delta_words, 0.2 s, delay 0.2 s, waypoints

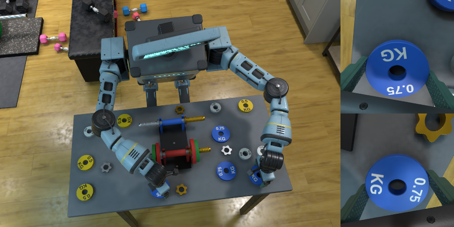R -82 1323 347, 2 100 2, 60 0 -80, 95. L 391 1324 403, -1 100 0, -13 0 99, 95. Base. Camera 2151, -2 87 49, 100 2 0

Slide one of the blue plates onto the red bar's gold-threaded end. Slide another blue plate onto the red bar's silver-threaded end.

R left 22 up 18 away 8 tipaway 3 cw 2 tipright 8 close 10 L left 19 up 20 away 11 tipnear 1 tipleft 8 close 10 B500500500
